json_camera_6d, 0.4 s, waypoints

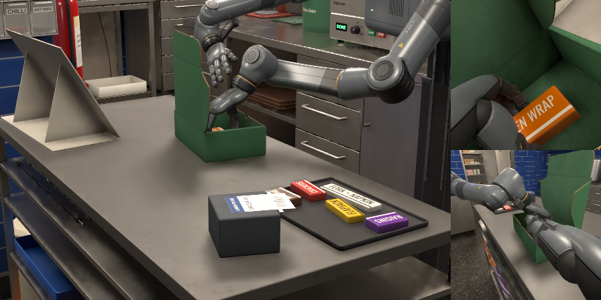R 38 -209 2145, 59 81 -4, -30 17 -94, 28, tips 58 103 74, 33 142 97, 6 153 101, -21 141 102. L -12 -33 1908, 2 96 29, 94 -12 33, 46, tips 17 -14 124, 26 -77 125, 6 -76 124, -15 -76 121. Base. Camera 1404, -1 -95 -30
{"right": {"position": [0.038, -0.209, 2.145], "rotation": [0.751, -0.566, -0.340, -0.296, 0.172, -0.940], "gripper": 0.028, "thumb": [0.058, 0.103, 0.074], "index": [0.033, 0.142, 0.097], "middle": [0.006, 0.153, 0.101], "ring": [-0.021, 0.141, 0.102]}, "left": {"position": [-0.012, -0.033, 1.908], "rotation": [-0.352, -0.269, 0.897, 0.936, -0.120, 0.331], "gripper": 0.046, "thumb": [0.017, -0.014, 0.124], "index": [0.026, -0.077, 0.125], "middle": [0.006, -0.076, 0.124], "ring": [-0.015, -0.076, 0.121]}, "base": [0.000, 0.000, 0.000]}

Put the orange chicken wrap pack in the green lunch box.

{"right": {"position": [0.038, -0.209, 2.145], "rotation": [0.751, -0.566, -0.340, -0.296, 0.172, -0.940], "gripper": 0.027, "thumb": [0.058, 0.104, 0.074], "index": [0.033, 0.142, 0.097], "middle": [0.006, 0.153, 0.101], "ring": [-0.022, 0.143, 0.099]}, "left": {"position": [-0.012, -0.030, 1.908], "rotation": [-0.352, -0.270, 0.896, 0.936, -0.120, 0.332], "gripper": 0.044, "thumb": [0.016, -0.014, 0.124], "index": [0.026, -0.078, 0.125], "middle": [0.006, -0.077, 0.124], "ring": [-0.015, -0.077, 0.121]}, "base": [0.000, 0.000, 0.000]}
